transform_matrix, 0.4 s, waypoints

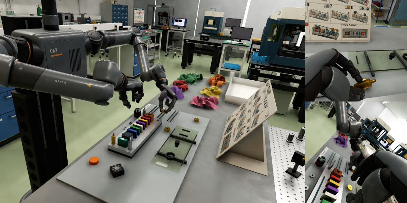R 496 -28 201, 4 30 -95, 12 95 30, 26, tips 17 25 123, 25 67 124, 6 68 124, -13 40 66. L 556 187 94, 2 -64 -76, -98 -17 12, 3, tips 17 -32 123, 25 -59 124, 6 -45 63, -14 -42 56. Base. Camera 888 -691 545, -38 83 -40, 89 44 7
right matrix: -0.992 0.120 0.041 0.496 0.126 0.946 0.299 -0.028 -0.003 0.302 -0.953 0.201; gripper: 0.026; thumb: 0.017 0.025 0.123; index: 0.025 0.067 0.124; middle: 0.006 0.068 0.124; ring: -0.013 0.040 0.066
left matrix: 0.201 -0.979 0.019 0.556 -0.747 -0.166 -0.644 0.187 0.634 0.115 -0.765 0.094; gripper: 0.003; thumb: 0.017 -0.032 0.123; index: 0.025 -0.059 0.124; middle: 0.006 -0.045 0.063; ring: -0.014 -0.042 0.056
base: 0.000 0.000 0.000

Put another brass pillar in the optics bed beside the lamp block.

right matrix: -0.990 0.126 0.065 0.499 0.142 0.906 0.400 0.056 -0.008 0.405 -0.914 0.200; gripper: 0.020; index: 0.026 0.068 0.125; middle: 0.006 0.069 0.124; ring: -0.013 0.040 0.067
left matrix: 0.133 -0.989 -0.070 0.525 -0.573 -0.019 -0.820 0.144 0.809 0.149 -0.569 0.111; gripper: 0.000; thumb: 0.018 -0.037 0.121; index: 0.024 -0.053 0.122; ring: -0.013 -0.042 0.057
base: 0.000 0.000 -0.001
